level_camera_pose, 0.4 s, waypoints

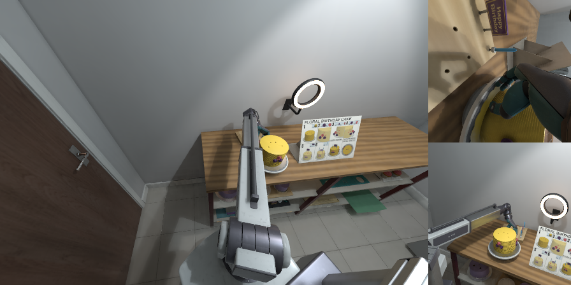R 347 729 722, 3 72 -70, 95 20 25, 36, tips 15 22 122, 23 74 123, 7 73 123, -9 31 78, -18 32 70. Base. Camera 1655, 0 71 71, 100 0 0
R587682431503572430595520525036t500500500i500500500m500500500r500500500l500500500 B500500500

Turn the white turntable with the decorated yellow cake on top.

R588683430502572431595520524038i502503500r500500499l500500501
